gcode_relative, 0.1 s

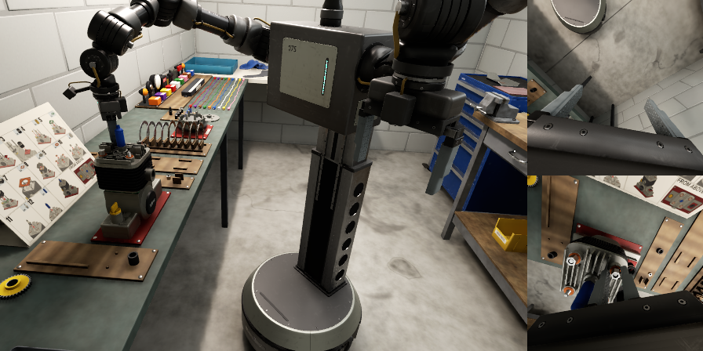R 637 -231 1065, 0 0 -100, -19 -98 0, 21. L 439 486 1226, 0 0 -100, 0 100 0, 110. Base. Camera 866 689 1442, -57 -66 -49, -77 63 5

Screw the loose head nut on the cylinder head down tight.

T1 G91 G1 X0.1 Y0.7 Z-0.2 A0.0 B0.1 C12.9 S20.9
